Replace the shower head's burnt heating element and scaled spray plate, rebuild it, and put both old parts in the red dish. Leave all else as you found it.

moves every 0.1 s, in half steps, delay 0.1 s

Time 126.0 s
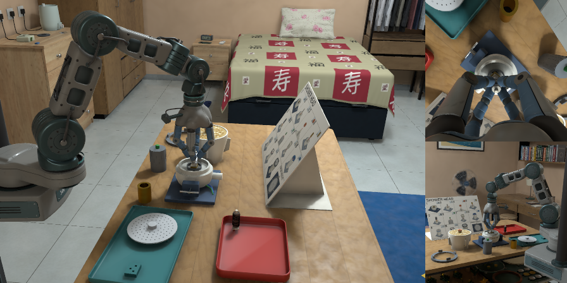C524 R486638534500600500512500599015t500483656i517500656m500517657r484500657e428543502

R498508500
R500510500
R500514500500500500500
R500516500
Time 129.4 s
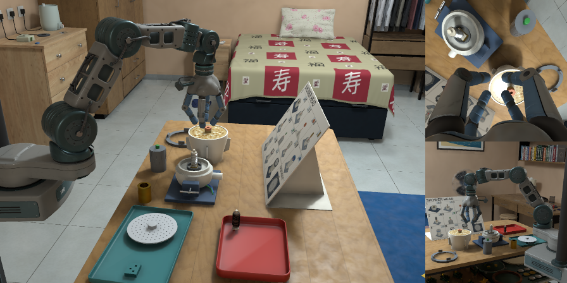C524 R494626575499600499512501599039t500471657i529500657m500529657r470500657e440553531

R512520559
R509522535
R504518517
R502512508
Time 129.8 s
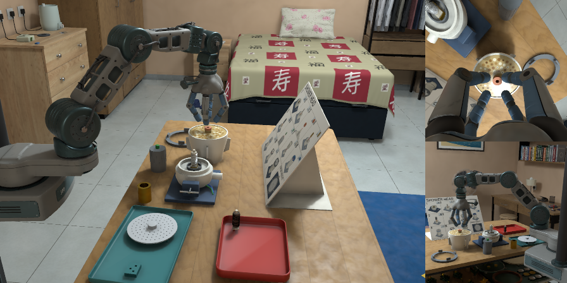C524 R496630586500600499513501599039t500471657i529500657m500529657r470500657e443557539

hold
hold
hold
R500510500
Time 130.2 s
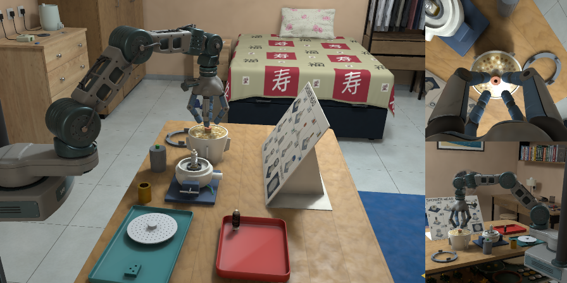C524 R496631587500600500512500599039t500471657i529500657m500529657r470500657e443557539

R500522500
R500530500
R500532498
R500524498
